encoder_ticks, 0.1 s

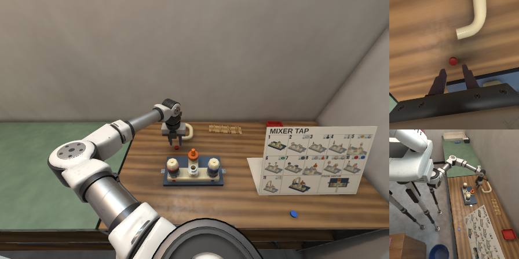R joints -71 92 99 97 89 81 145, 721 211 855, -2 0 -100, 18 -98 0, 38. Torso joints 652. Base. Head 11 45. Camera 250 16 1446, 70 14 -70, 20 -98 0
1235,3093,3180,3148,3057,2971,3693,38,652,0,0,2048,2177,2556

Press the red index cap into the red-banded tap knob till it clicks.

1244,3075,3197,3132,3080,2947,3684,38,652,0,0,2048,2178,2555
